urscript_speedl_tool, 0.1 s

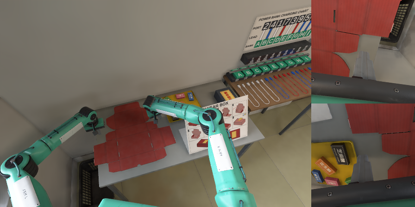R -20 957 647, 24 95 17, -93 28 -25, 0. L -417 958 541, -1 100 0, -96 -1 -27, 0. Base. Camera 1872, -4 78 62, 100 5 0

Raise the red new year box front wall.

speedl(in_tool([0.007, 0.029, 0.080, 0.00, 0.00, 0.00]), a=5) # right
rq_move(255) # right
speedl(in_tool([0.000, 0.005, 0.086, 0.00, 0.00, 0.00]), a=5) # left
rq_move(255) # left
set_base([0.000, 0.000, 0.00])
